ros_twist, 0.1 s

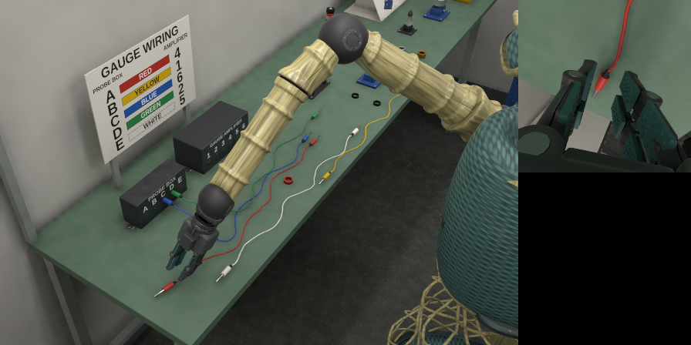R 839 192 63, 39 20 -90, -85 46 -27, 30. Base. Camera 455 1111 1226, 15 -74 -65, -98 -19 0

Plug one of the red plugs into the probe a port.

twist: {linear: {x: 0.036, y: 0.022, z: -0.032}, angular: {x: -0.31, y: 0.71, z: -0.27}}
gripper: {position: 0.028}
cmd_vel: {linear: {x: 0.000, y: 0.000}, angular: {z: 0.00}}
